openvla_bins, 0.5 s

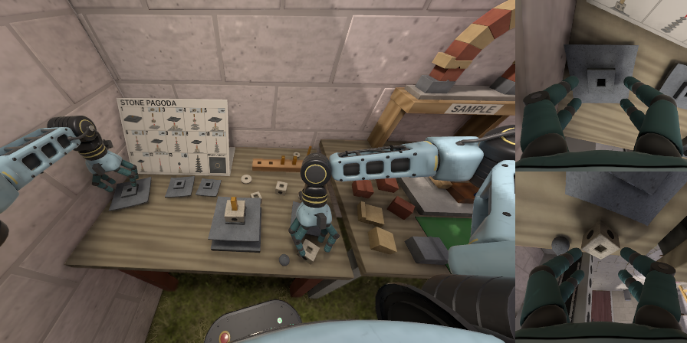R 150 202 474, 7 94 33, 99 -10 9, 52, tips 19 -34 131, 19 34 131, -19 34 131, -19 -34 131. L -480 38 611, 0 68 74, 95 -22 20, 60, tips 19 38 131, 19 -38 131, -19 -38 131, -19 37 131. Base. Camera 1253, 0 -68 -73

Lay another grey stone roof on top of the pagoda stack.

128 128 128 128 128 128 118 128 128 128 128 128 128 128 128 128 128 128 128 129 148 148 128 128 128 139 128 128 128 128 128 128 128 128 128 128 128 128 128 128 128
